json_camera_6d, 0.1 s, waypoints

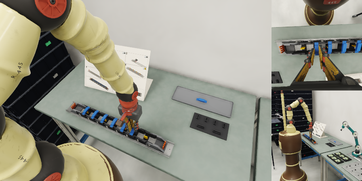R -12 182 841, 7 65 75, -89 -30 34, 15. Base. Camera 824, -8 -66 -75
{"arm": {"position": [-0.012, 0.182, 0.841], "rotation": [-0.448, 0.698, -0.559, -0.891, -0.297, 0.344], "gripper": 0.015}, "base": [0.000, 0.000, 0.000]}

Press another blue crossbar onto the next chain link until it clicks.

{"arm": {"position": [-0.010, 0.182, 0.841], "rotation": [-0.450, 0.699, -0.556, -0.890, -0.298, 0.345], "gripper": 0.007}, "base": [0.000, 0.000, 0.000]}
